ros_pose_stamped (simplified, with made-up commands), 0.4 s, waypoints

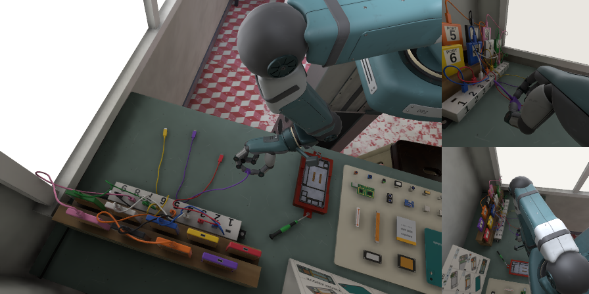R 161 -303 892, 48 -32 -82, -34 -93 17, 4, tips 17 33 106, 18 59 109, 7 45 63. Base. Camera 437 -427 1599, -45 7 -89, 1 100 7
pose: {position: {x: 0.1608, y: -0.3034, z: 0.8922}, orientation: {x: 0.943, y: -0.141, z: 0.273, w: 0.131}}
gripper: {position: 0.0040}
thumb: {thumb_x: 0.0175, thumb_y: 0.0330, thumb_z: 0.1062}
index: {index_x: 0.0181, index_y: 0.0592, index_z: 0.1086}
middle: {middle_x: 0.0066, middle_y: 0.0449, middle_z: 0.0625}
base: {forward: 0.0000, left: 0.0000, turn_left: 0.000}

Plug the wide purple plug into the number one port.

pose: {position: {x: 0.2185, y: -0.3018, z: 0.8846}, orientation: {x: 0.885, y: -0.147, z: 0.420, w: 0.138}}
gripper: {position: 0.0000}
thumb: {thumb_x: 0.0176, thumb_y: 0.0400, thumb_z: 0.1022}
index: {index_x: 0.0200, index_y: 0.0492, index_z: 0.1028}
middle: {middle_x: 0.0066, middle_y: 0.0449, middle_z: 0.0624}
base: {forward: -0.0002, left: 0.0000, turn_left: 0.000}
